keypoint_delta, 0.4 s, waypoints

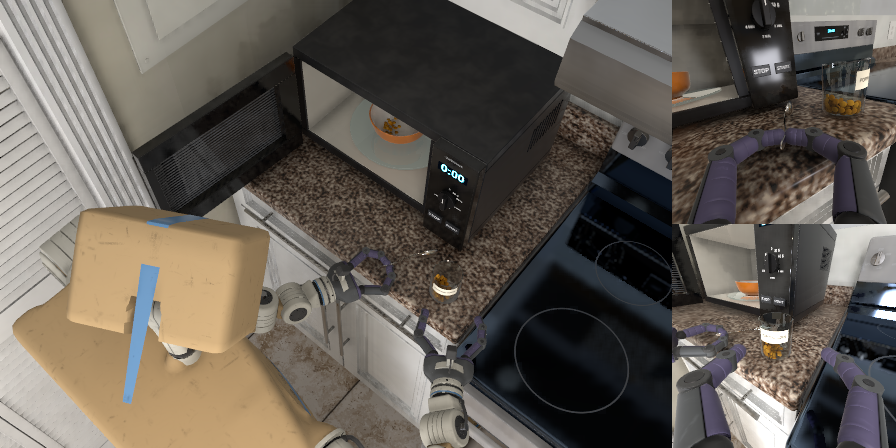R 185 1197 567, 16 15 97, 99 1 -17, 88, tips 0 -53 146, 0 52 146. L 77 1247 726, 91 4 41, 41 11 -91, 0, tips 0 8 130, 0 -6 130. Camera 2183, -3 83 55, 100 4 0

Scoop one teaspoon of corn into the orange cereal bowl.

R503487472496499501505499500t500500500i500500500 L500500500508502484493498516t500514502i500485501
